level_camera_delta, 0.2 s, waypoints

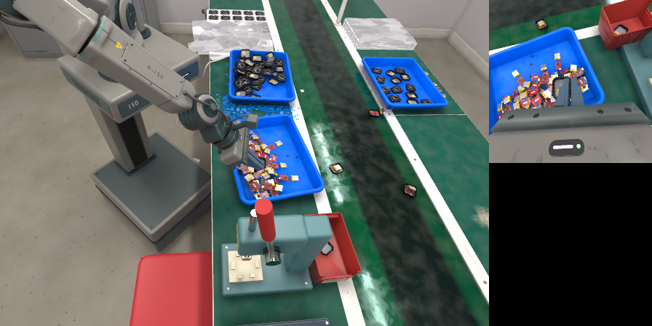R 74 585 445, 65 76 -3, -7 1 -100, 3. Camera 696, 5 79 61, 100 -6 0

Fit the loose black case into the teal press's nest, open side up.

R461497410500492492497
